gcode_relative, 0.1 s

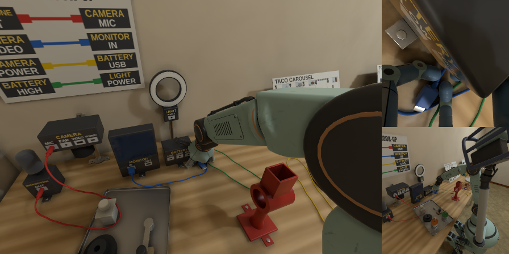R 543 9 5, 44 -2 -90, 41 -88 22, 14, tips 0 -15 133, 13 8 133, -12 7 132. Base. Camera 105 182 487, 78 -26 -56, -32 -95 0

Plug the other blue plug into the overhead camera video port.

G91 G1 X-1.9 Y0.6 Z0.1 A0.0 B0.0 C0.0 S3.6
